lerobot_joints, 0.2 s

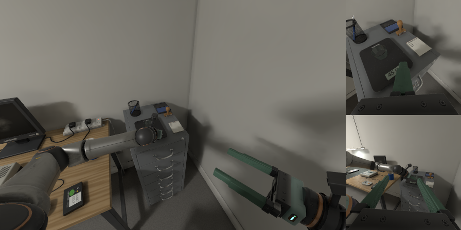R joints 8 31 -10 144 -100 54 -13, 337 -28 288, 33 94 -7, 93 -34 -14, 80. L joints 44 53 -60 110 -164 68 71, 562 289 80, 76 16 -63, 21 -98 0, 0. Torso joints 313. Camera 121 32 568, 75 30 -59, 37 -93 0
{"right_j1.pos": 7.7, "right_j2.pos": 31.4, "right_j3.pos": -9.8, "right_j4.pos": 143.8, "right_j5.pos": -100.0, "right_j6.pos": 53.8, "right_j7.pos": -13.3, "right_grip.pos": 100, "left_j1.pos": 44.4, "left_j2.pos": 53.2, "left_j3.pos": -60.0, "left_j4.pos": 110.0, "left_j5.pos": -164.2, "left_j6.pos": 68.5, "left_j7.pos": 70.7, "left_grip.pos": 0, "t1.pos": 312.7}

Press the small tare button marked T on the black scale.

{"right_j1.pos": 7.8, "right_j2.pos": 31.4, "right_j3.pos": -9.7, "right_j4.pos": 143.8, "right_j5.pos": -99.9, "right_j6.pos": 53.9, "right_j7.pos": -13.2, "right_grip.pos": 100, "left_j1.pos": 53.9, "left_j2.pos": 51.7, "left_j3.pos": -73.7, "left_j4.pos": 103.0, "left_j5.pos": -163.6, "left_j6.pos": 62.9, "left_j7.pos": 77.0, "left_grip.pos": 0, "t1.pos": 312.1}
